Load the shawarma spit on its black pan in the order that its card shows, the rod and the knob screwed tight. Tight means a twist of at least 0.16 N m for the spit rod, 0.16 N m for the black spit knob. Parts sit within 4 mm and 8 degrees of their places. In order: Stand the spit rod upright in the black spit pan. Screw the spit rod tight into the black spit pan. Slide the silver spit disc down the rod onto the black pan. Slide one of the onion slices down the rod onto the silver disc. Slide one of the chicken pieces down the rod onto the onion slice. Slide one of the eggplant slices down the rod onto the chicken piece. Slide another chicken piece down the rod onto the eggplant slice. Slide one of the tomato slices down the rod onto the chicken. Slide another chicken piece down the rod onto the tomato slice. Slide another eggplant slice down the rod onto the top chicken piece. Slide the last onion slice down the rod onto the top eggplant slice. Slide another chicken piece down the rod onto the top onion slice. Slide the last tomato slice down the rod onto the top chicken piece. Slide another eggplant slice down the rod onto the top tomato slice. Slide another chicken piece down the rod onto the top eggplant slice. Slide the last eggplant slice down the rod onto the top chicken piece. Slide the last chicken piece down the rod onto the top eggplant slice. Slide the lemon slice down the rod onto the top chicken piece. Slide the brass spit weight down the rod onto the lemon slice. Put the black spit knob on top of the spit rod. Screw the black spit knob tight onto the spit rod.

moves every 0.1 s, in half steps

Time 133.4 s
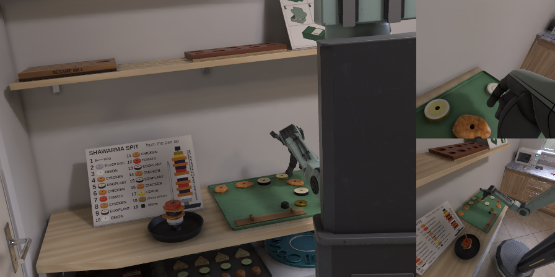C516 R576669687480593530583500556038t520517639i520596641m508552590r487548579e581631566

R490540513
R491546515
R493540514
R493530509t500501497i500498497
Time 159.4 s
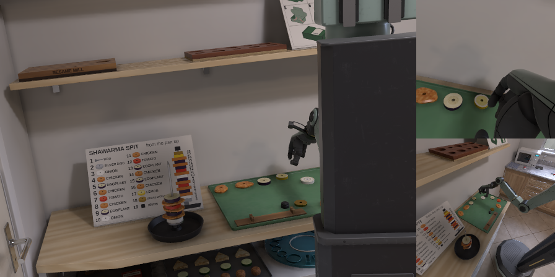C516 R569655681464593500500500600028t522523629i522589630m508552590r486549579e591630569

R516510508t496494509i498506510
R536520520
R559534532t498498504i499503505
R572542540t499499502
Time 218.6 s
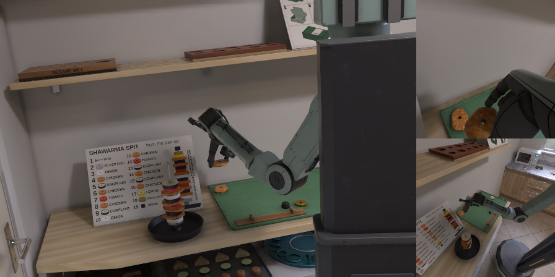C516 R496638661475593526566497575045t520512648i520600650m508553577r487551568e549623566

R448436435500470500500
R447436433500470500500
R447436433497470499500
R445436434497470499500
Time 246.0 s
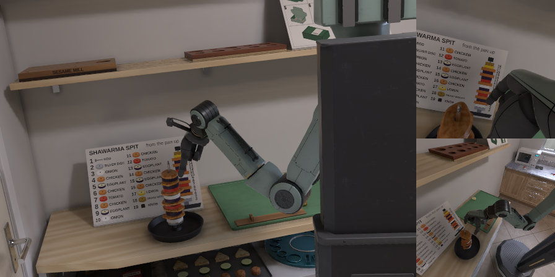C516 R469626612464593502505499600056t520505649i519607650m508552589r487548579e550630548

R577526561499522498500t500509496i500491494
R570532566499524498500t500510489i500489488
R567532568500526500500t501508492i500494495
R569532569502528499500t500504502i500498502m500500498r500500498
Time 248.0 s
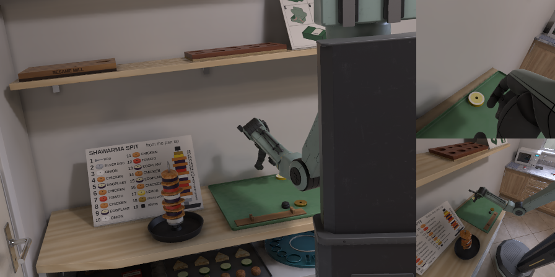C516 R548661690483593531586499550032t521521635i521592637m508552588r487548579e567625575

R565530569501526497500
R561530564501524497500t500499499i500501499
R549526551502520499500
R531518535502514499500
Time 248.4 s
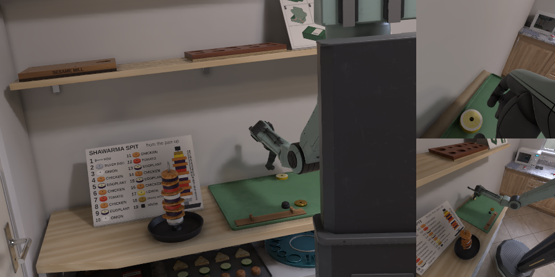C516 R562668704490594534594498534034t521519634i521593636m508552589r487549579e568616588

R516508519502508499500
R505500507
hold
hold
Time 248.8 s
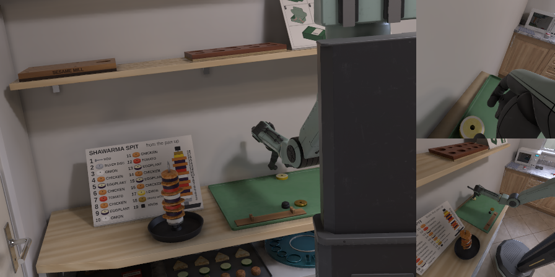C516 R564669706491593535595498531034t521519634i521593636m508552589r487549579e568613591

hold
R498514505
R497528510
R495540515
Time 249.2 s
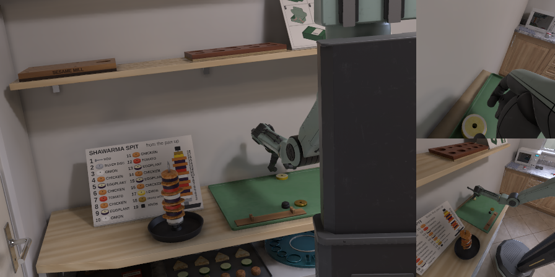C516 R564672707491593535595498531034t521519634i521593636m508552589r487549579e567612593

R494548517
R496540517
R498530512
R500520504
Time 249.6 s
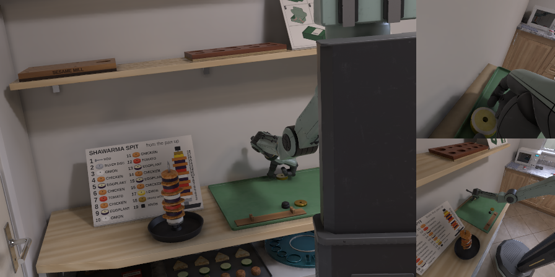C516 R563681711491593535595498531034t521519634i521593636m508552589r487549579e565605599

R500510500t500502497i500499497
R500510500t501505494i501496494
R499510503t500505495i501495495
R499508503i501495497
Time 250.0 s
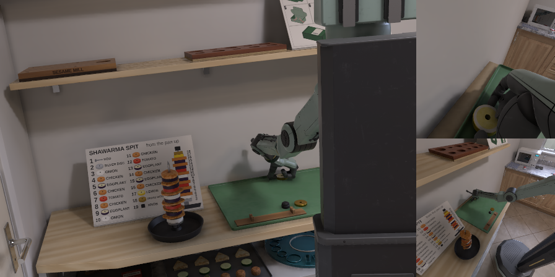C516 R563683711491593535595498531029t522523629i522590631m508552589r487549579e565603601

R499506503t499499503i500499501
Rt499501503i500497501m500500497r500500497
Rm500500496r500500496
R502508499499500498500t500502500i501496498
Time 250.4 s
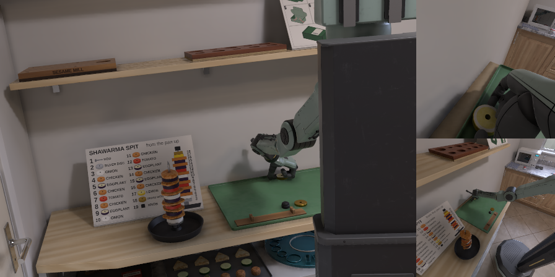C516 R563683711491593535595498531028t522524631i522590632m508552587r487549577e565602602

Rm500500496r500500497
Rm500500496r500500497
R501504497m500500496r500500497
R501492497t500503499i500496499m500500496r500501497
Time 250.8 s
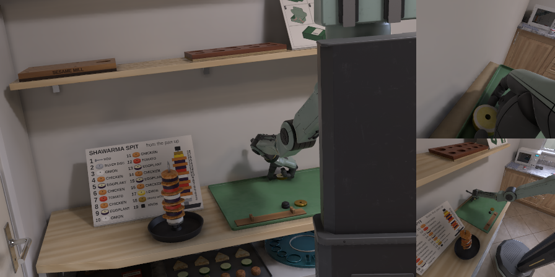C516 R563683711491593535595498531028t522524630i522589631m508552582r487549573e565602602

R500478496t500503498m500500496r500501497
R495462489500498500500
R490454480500496500500t501505498i501495499m500501497r500501497
R488452477500494500500
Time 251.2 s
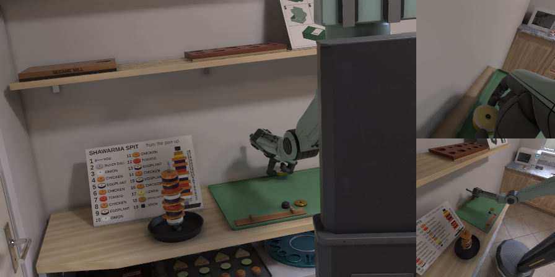C516 R562676709491593535595497532027t522524629i522589631m508553578r487550570e566609595

R475456469500490500500
R460460460500486500500
R448460452500484500500
R438456443500480500500
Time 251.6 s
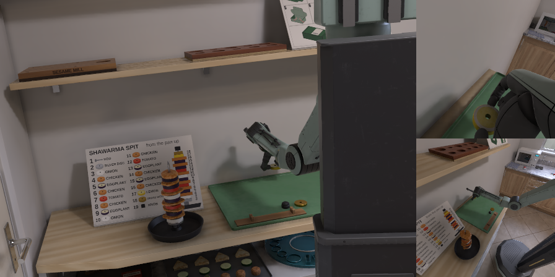C516 R553666700487593534591498541027t523525629i522589631m508554577r487551568e566618585

R433454437500476500500
R430454436500476500500
R430454436500476500500
R429454436498476501500
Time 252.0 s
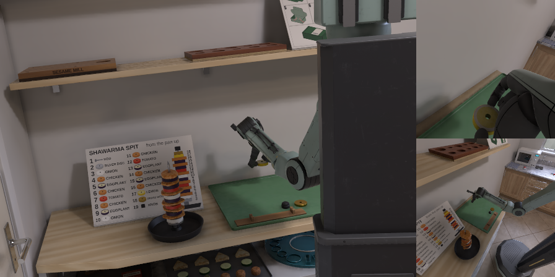C516 R538656686482593532582497557027t523525629i522589631m508554577r487551568e564625573

R429454436498474501500
R429454436498474501500
R429454436500476500500
R429454436500476500500
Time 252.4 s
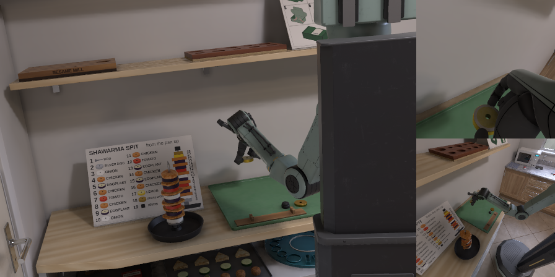C516 R522645672476593528570497571027t523525629i522589631m508554577r487551568e562628566

R429454436498474501500
R429452436498474501500
R429452436498476501500
R428452434498476501500
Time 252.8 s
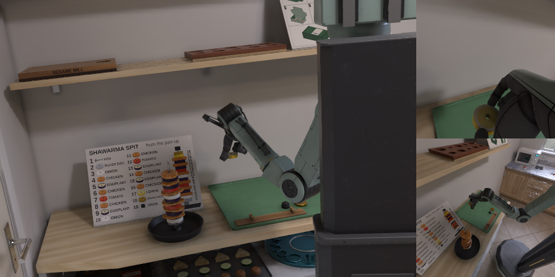C516 R506635657472593523556497583027t523525629i522589631m508554577r487551568e558628561

R428452434498474501500
R429452436498474501500
R429452436500476500500
R427454437500476500500
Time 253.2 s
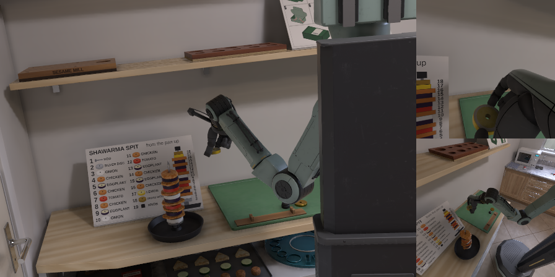C516 R491625642468593517540496592027t523525629i522589631m508554577r487551568e551627559

R429456436498476501500
R426460435498474501500
R424470431498474501500
R424480430498474501500
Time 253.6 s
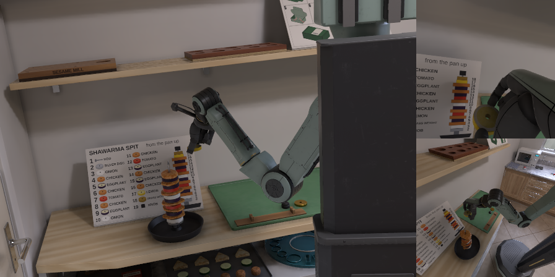C516 R474616627466593511522497598027t523525629i522589631m508554577r487551568e543624556

R424490430500474500500
R427498433500476500500
R434504438498480501500
R452506457499484503500
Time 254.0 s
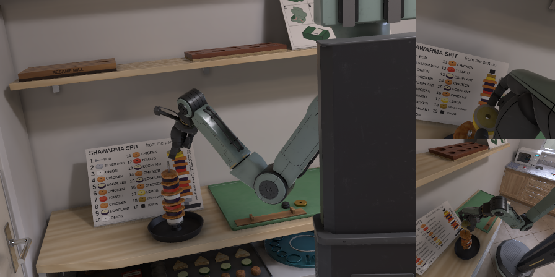C516 R458615612465594504504497600027t523525629i522589631m508554577r487551568e538622551

R472504475499490503500
R489502489
hold
hold
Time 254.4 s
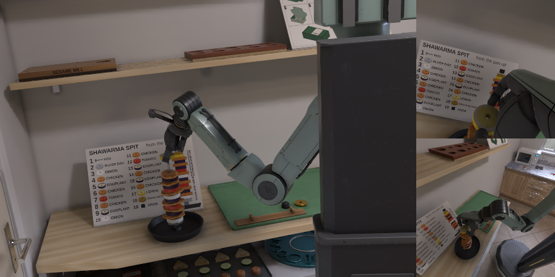C516 R454616608464593503500497600027t523525629i522589631m508554577r487551568e537622550

hold
R500502500
R502510499
R502518499
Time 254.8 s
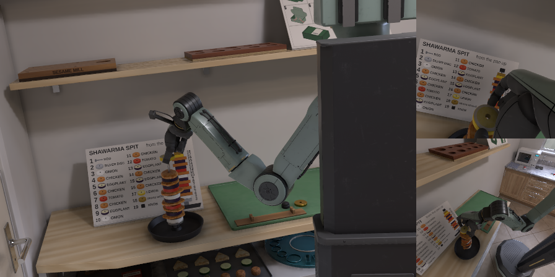C516 R454618608464593502500497600027t523525629i522589631m508554577r487551568e538623550

R502524499
R500526500
R501518502
hold
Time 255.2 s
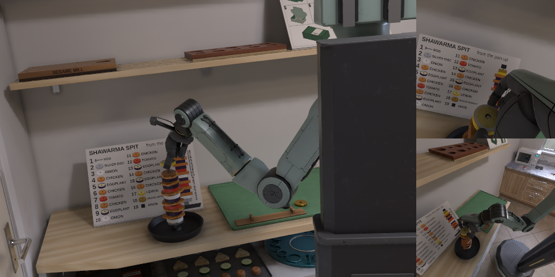C516 R454622609464593502500497600027t523525629i522589631m508554577r487551568e540625549

R502502499
R503502497
R500500496
R495502498
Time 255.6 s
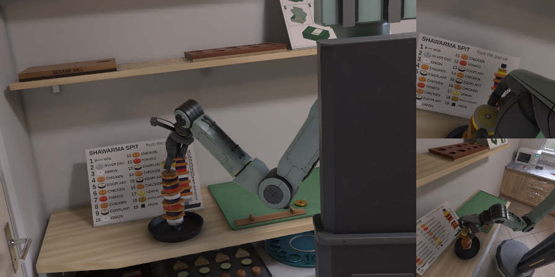C516 R454622608464593502500497600027t523525629i522589631m508554577r487551568e541625548

R496512500t499504500r500501500
R501524502
R503530501
R502526499t500503499i500496499
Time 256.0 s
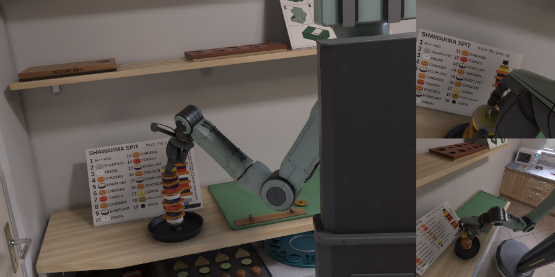C516 R454628608464593502500498600027t522524629i522588631m508554577r487551568e542626547

R502514499t500501500i500499500
R500500500t500500499i500501500
R500494500t500499500
R500494500i500501500
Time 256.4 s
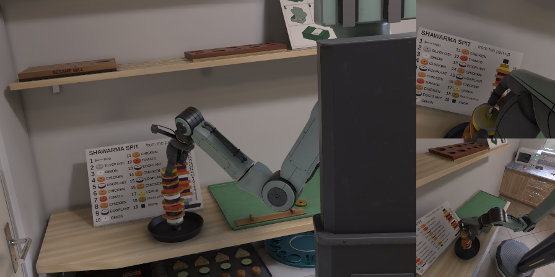C516 R454628608464593502500497600029t522524629i522590631m508554577r487551568e543627547

Rt500498500i500501501
Rt497497503i499503504
Rt500492510i498503509m500499504r500498503
Rt496496507i498504507m500500507r500498507
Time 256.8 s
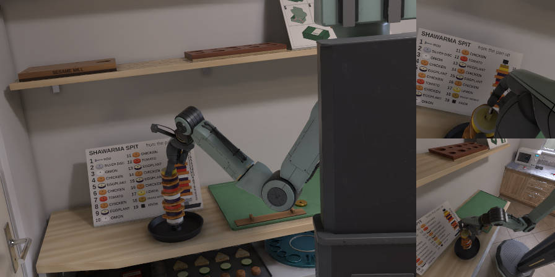C516 R454627608463593503500497600035t521519635i520594638m508553579r487550570e543626547

Rt500497504i499502504m500500507r500497508
R509504501t499498502m500500507r500499507
R522502502499500498500t499498501m500499506
R551502503497498499500t495498502r500500503
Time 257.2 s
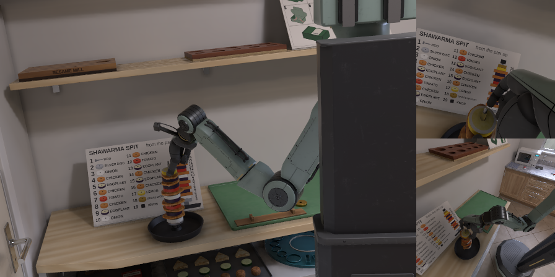C516 R458627608464593502500498600037t522518638i520595640m508552588r487549578e544627547

R578504507496494500500t497499499i500500499m500500503
R593512516497488499500t501505492i501496493
R596522523497480499500t503505491i501495492
R596532528497476499500t502504496i501498498
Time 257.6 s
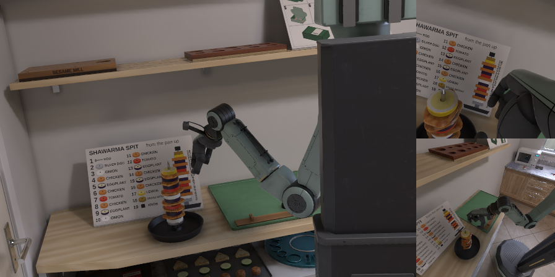C516 R478631612464593496488500599031t521522630i521591633m508552590r487548580e558633547

R593536531500476500500t500503500i500498500m500500498r500500499
R591538532500476500500t501501498i501499497m500500499r500500501
R593538531500474500500t500500501i500498499r500500499
R593538531500474500500t500502500i500497499m500500497r500500497
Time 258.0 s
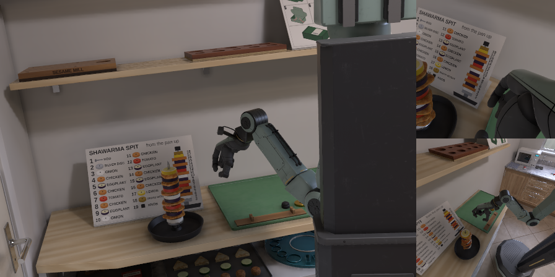C516 R499639619466593488468500595029t521523631i522589632m508552589r487548579e574637544

R591538532500476500500t500499499i500500499m500500501r500501500
R591538532500476500500i500501498r500500501
R591538532502474499500r500500502
R591538532501474497500
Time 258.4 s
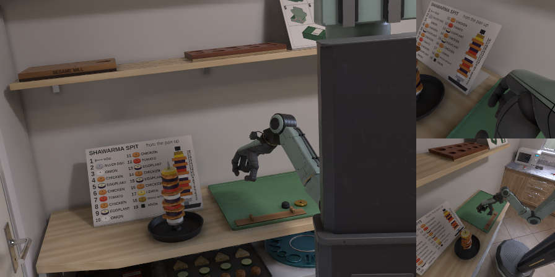C516 R519647626468593482450499587029t521523629i522590631m508552589r487548579e582638542

R591538532499476498500
R591538532499476498500
R591538532499474498500
R591538532500474500500
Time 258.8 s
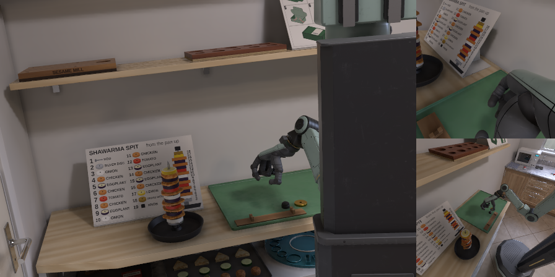C516 R540656633472593476434500575030t521522629i522590631m508552589r487548579e586638547

R591538532502474499500
R590538530501476497500
R590538530499476498500
R587536529499476498500
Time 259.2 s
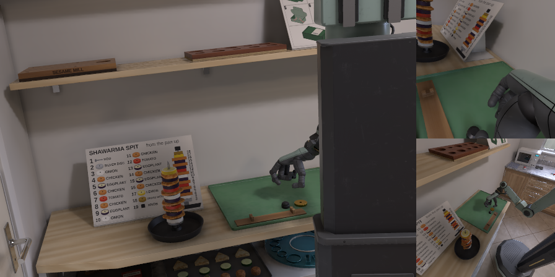C516 R560665639477593472421499561030t521522629i522590631m508552590r487548579e592635557

R581534529499476498500
R563528522501480497500
R540520514501488497500
R520510507
